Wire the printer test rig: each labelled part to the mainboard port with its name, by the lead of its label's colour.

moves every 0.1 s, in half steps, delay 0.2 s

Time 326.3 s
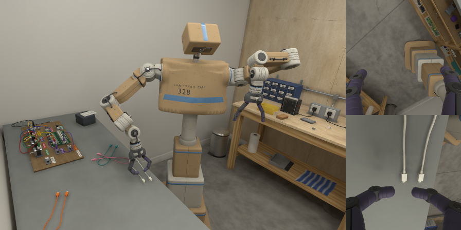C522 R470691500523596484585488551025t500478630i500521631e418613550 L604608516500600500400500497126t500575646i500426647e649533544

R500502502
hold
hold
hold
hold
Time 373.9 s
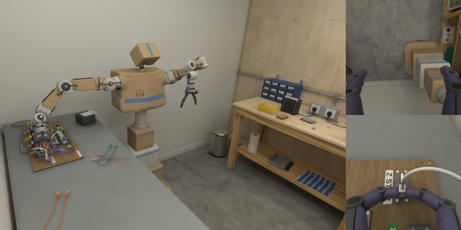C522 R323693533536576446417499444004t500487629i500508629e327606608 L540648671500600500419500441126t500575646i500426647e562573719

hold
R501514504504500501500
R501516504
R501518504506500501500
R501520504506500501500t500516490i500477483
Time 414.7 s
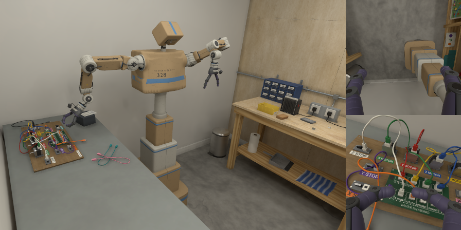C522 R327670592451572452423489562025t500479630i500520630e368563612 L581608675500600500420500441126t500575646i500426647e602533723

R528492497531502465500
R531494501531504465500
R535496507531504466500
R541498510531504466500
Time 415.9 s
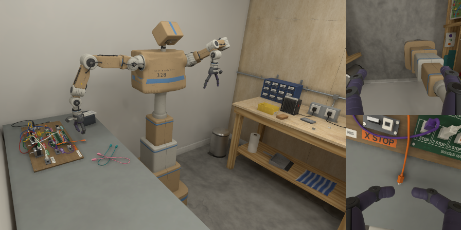C522 R351688597505600506424500565025t500479630i500520630e369567610 L580608675500600500420500441126t500575646i500426647e602533724

R501512504500500500500
hold
hold
hold
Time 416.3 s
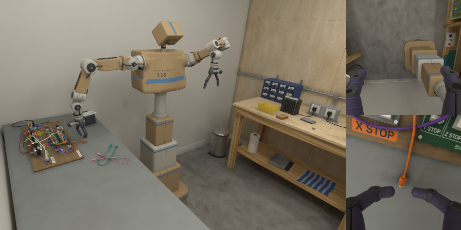C522 R352693597506600507424500565025t500479630i500520630e369571610 L581608675500600500420500441126t500575646i500426647e602533724

R500510502492510492500
R500522502486518482500
R498528501483522477500
R500526502485520478500
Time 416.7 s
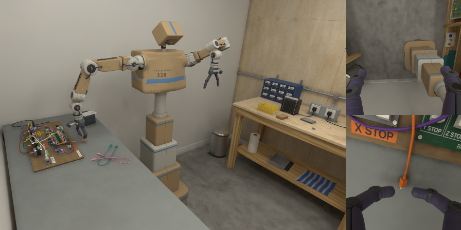C522 R352695597512599502428507569025t500479630i500520630e369575611 L581608675500600500420500441126t500575646i500426647e602533724

R501522504491514485500
R503518505496506493500
R501510502
R501504502
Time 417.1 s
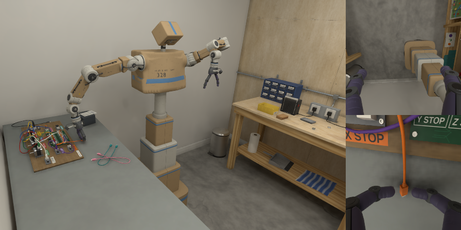C522 R353701597523597494437519575025t500479630i500520630e369585614 L580608675500600500420500441126t500575646i500426647e602533724

hold
R500500502
R500498502
hold
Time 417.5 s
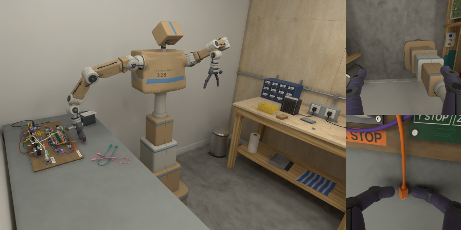C522 R353702597523597494437520575025t500479630i500520630e369587614 L581608675500600500420500440126t500575646i500426647e602533724

Rt500505500i500495500
hold
Rt500505500
Rt500503500i500495500
Rt500502500i500495500
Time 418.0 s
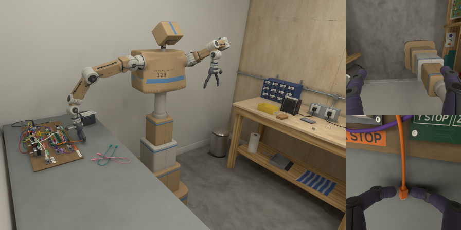C522 R353702597523597494437520575017t500483630i500517630e369587614 L581608675500600500420500441126t500575646i500426647e602533724

Rt500503500
Rt500503500i500495500
Rt500502498i500496498
Rt500507495i500487492
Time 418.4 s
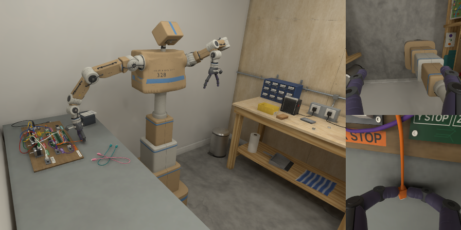C522 R353702597523597494437520575010t500486630i500513631e369587614 L581608675500600500420500441126t500575646i500426647e602533724

Rt500514490i500479484
Rt500515489i500478484
Rt500517489i500478486
hold
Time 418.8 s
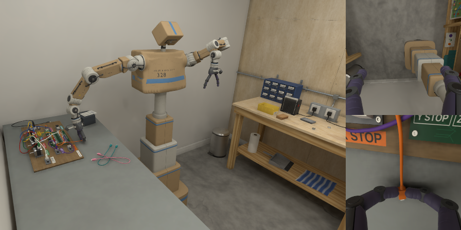C522 R353702597523597494437520575007t500486630i500509628e369587614 L581608675500600500420500441126t500575646i500426647e602533724

Ri500479487
hold
hold
R501486504
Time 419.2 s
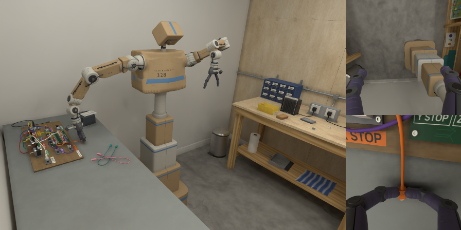C522 R353702597523597494437520575005t500487630i500509628e369587614 L581608675500600500420500441126t500575646i500426647e602533724

R499472504
R496448501497498503500
R488426499495498505500
R479406495489494510500
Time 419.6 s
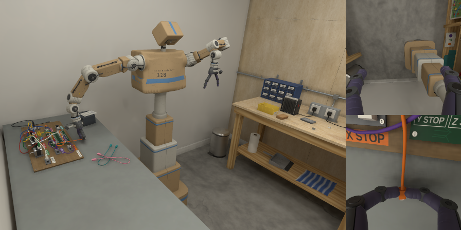C522 R352697597522597493437520575006t500487630i500510629e368581613 L581608675500600500420500441126t500575646i500426647e602533724

R469398490485490517500
R468400488480486524500
R472414489476484529500
R480440489475480535500
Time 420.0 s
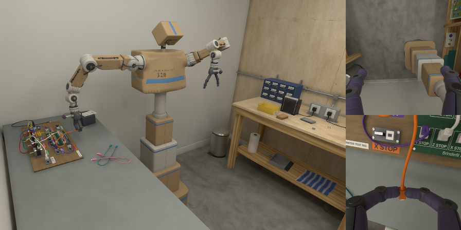C522 R346677594511598484430519569006t500487630i500510629e370561610 L581608675500600500420500441126t500575646i500426647e602533724

R488464491476478539500
R500478494475478541500
R505478495477480544500
R511474499483480545500
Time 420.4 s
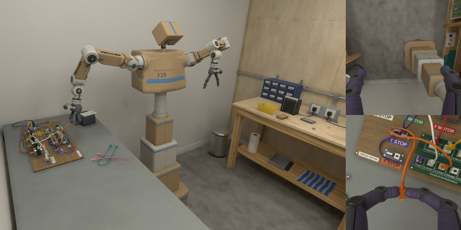C522 R343668591488593466416509554006t500487630i500510629e373552609 L581608675500600500420500440126t500575646i500426647e602533724

R515470498484478548500
R512476493488480549500t500516487
R503486486490482549500
R488502472488484549500
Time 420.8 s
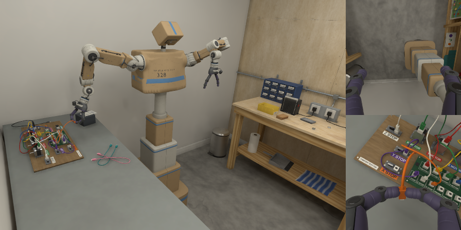C522 R345663589465581453410485541006t500487630i500510629e374551608 L581608675500600500420500441126t500575646i500426647e602533724

R476516463483490543500
R474524456472502536500
R478526455465514526500
R485526459457524516500
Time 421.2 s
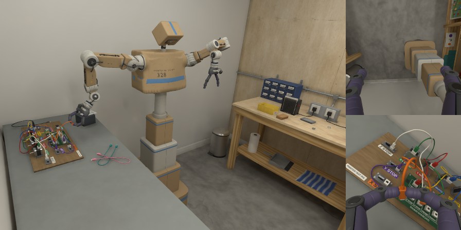C522 R341665581446561442416462539006t500487630i500510629e370564609 L581608675500600500420500441126t500575646i500426647e602533724

R490524467451528506500
R496526474449532500500
R499530479448536495500
R501532486452534494500
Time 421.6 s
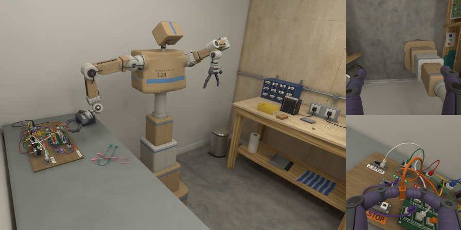C522 R338671574431537438429474565006t500487630i500510629e369584612 L581608675500600500420500441126t500575646i500426647e602533724

R500538492458532494500
R500546498472524497500
R500550502486514499500
R501542502494506499500
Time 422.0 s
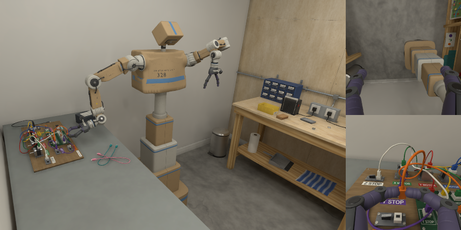C522 R337679571419523447445498583006t500487630i500510629e373602617 L581608675500600500420500440126t500575646i500426647e602533724

R501530502
R501512502
R501502502
hold
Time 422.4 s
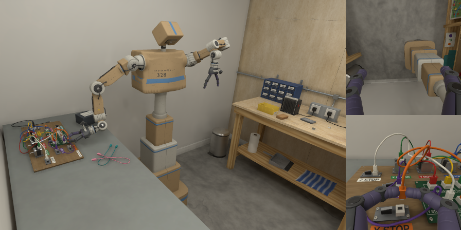C522 R338686571417522449447500585006t500487630i500510629e377609620 L581608675500600500420500441126t500575646i500426647e602533724

hold
R502510500
R504522499500498498500t500517486i500478487
R504520501
R502510500500498498500
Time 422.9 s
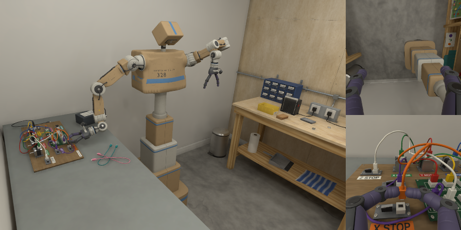C522 R338689571418523448447500585006t500487630i500510629e378612620 L581608675500600500420500441126t500575646i500426647e602533724

R501506502
hold
R501502504
R500502502
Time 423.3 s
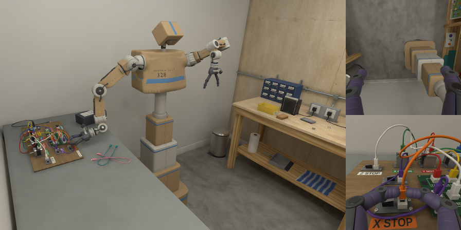C522 R338691571418523447446500584006t500488629i500510630e379613621 L581608675500600500420500441126t500575646i500426647e602533724

R500502502
R500502502
R500504502
R500506502502500499500
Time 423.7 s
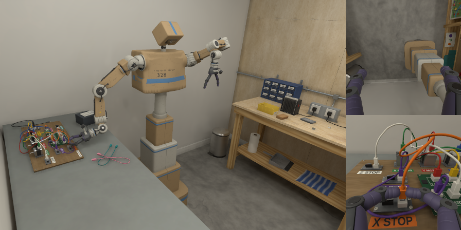C522 R338692571418523447446500584006t500488629i500510630e380614621 L581608675500600500420500440126t500575646i500426647e602533724

R500508502503500497500
R500508502
R500508502503500497500
R499510504503500495500
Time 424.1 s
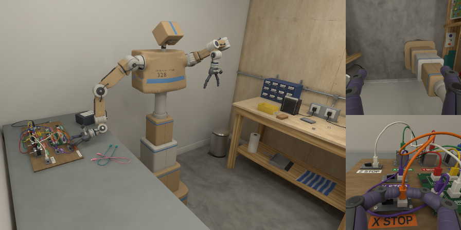C522 R338692571418525448446500584006t500488629i500510630e379614621 L581608675500600500420500441126t500575646i500426647e602533723

R499510504503498495500
R500510502
R500508502503500497500
R500510502503500495500
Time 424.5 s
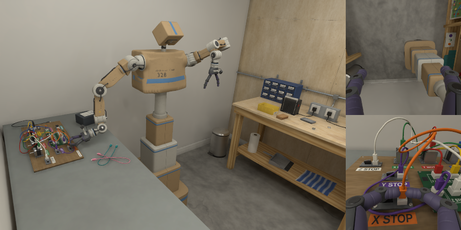C522 R338693571419528448446500584006t500488629i500510630e379614622 L581608675500600500420500441126t500575646i500426647e602533723

R500512502503500495500
R500512502
R500514502503498497500
Rt500514490i500476483
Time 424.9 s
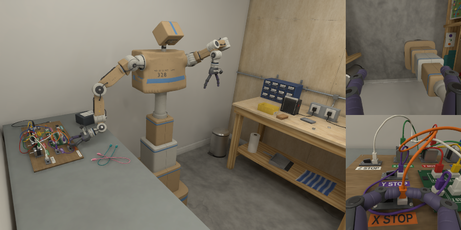C522 R338693571420530449446500584006t500488629i500510630e378613622 L581608676500600500420500440126t500575646i500426647e602533723

hold
R500512502500500498500
hold
Rt500512493i500481488
R499506504t500504498i500493497
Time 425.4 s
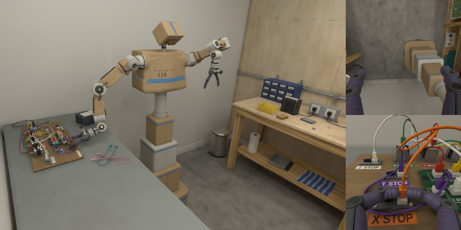C522 R338694571420531449446500584006t500487629i500510630e378612622 L581608676500600500420500441126t500575646i500426647e602533723

R499500504t500499500i500501500
R499500504t500497499i500503500
R501498504t500495499i500505500
R506494508t500491501i500510500
R512488511t500493501i500508500
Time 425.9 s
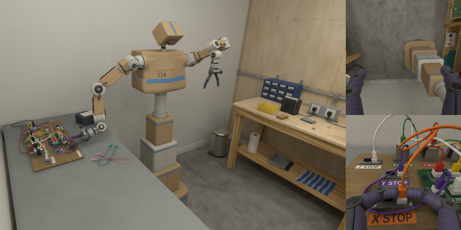C522 R338694571420532449446500584011t500485629i500512630e377612622 L581608675500600500420500441126t500575646i500426647e602533723

R519480515t500497501
R521476515t500501500
R516482512
hold
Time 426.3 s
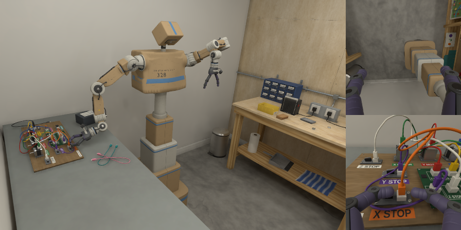C522 R341692573420532449446500584026t500478630i500520630e375609620 L581608675500600500420500441126t500575646i500426647e602533724

hold
hold
R502488507
R503476511
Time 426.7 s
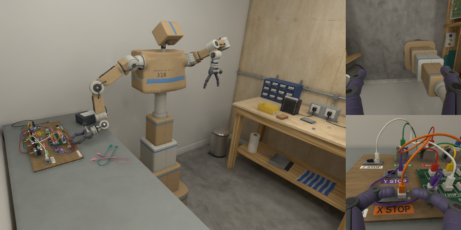C522 R342691574420532449446500584025t500479630i500521630e375608620 L581608675500600500420500441126t500575646i500426647e602533724

R503452513
R503432513
R501416511
R502412509
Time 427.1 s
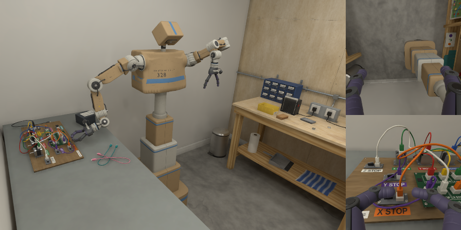C522 R343682576420532449446500584025t500479630i500521630e372600618 L581608675500600500420500441126t500575646i500426647e602533724

R503430505
R501454502
R500476502
R500488502
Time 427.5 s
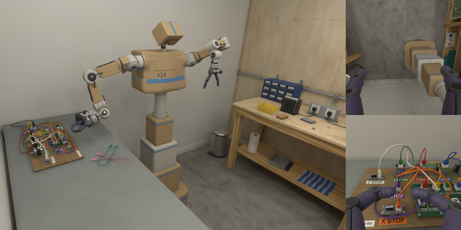C522 R343668577420532449446500584025t500479630i500521630e368587615 L581608675500600500420500441126t500575646i500426647e602533724

hold
hold
B503500500
B511499502
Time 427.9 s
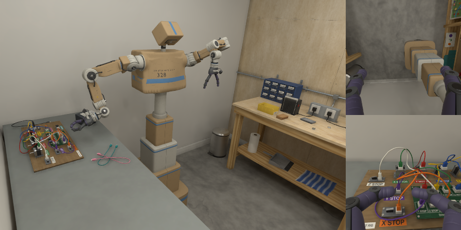C522 R343667576420532449446500584025t500479630i500521630e368587615 L581608675500600500420500441126t500575646i500426647e602533724

B522498503
B531497504
B534497504
B530497504
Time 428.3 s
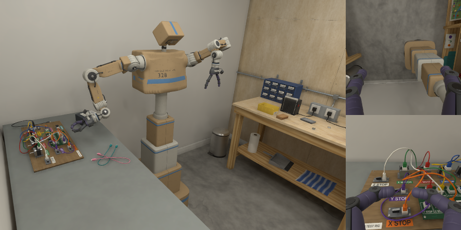C522 R348667569421532448445501584025t500479630i500521630e373587607 L584608670500600500420500440126t500575646i500426647e606533717

B522498503
hold
hold
hold
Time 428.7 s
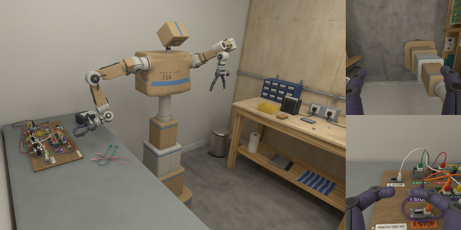C522 R355667559421532447445500583025t500479630i500521630e378586598 L591608661500600501421500439126t500575646i500426647e611533711

hold
hold
hold
hold
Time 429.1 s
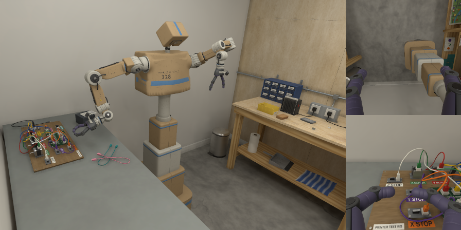C522 R354667560421532447444500583025t500479630i500521630e378587599 L590608662500600500421500439126t500575646i500426647e611533711

hold
hold
hold
hold
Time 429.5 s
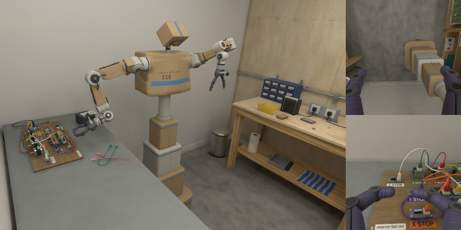C522 R354667560421532447445500583025t500479630i500521630e378587599 L590608662500600500421500439126t500575646i500426647e611533711

R511500499495504495500
R524502496486510488500
R542506490476520480500
R556510483466528471500
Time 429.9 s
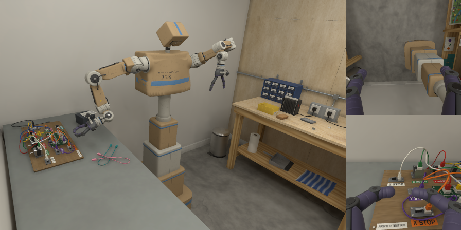C522 R356668559421533449447506585025t500479630i500521630e378588599 L590608662500600500421500439126t500575646i500426647e611533711

R560514482460534463500
R561514478454538460500
R554514480454540460500
R550512481452542459500
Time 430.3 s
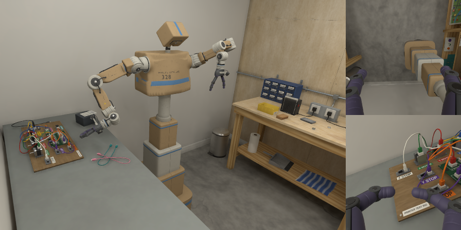C522 R368671555418540458474539588025t500479630i500521630e380598602 L590608662500600500421500439126t500575646i500426647e611533711

R541510483454542460500
R537508484456542460500
R531508485456542462500
R529506484453546464500
